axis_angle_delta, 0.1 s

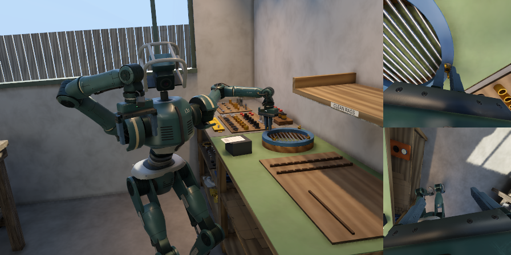R 383 -323 315, 0 0 -100, 0 -100 0, 110. L 133 629 78, 1 1 -100, -100 -9 -1, 14. Base. Camera 1287 -749 623, -78 56 -28, 59 80 -7

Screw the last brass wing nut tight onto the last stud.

right position: 0.0 0.0 0.0
left position: 0.0 0.0 0.0; rotation: -0.01 -0.01 1.00 29.0; gripper: 4.6
base: 0.0 0.0 0.0
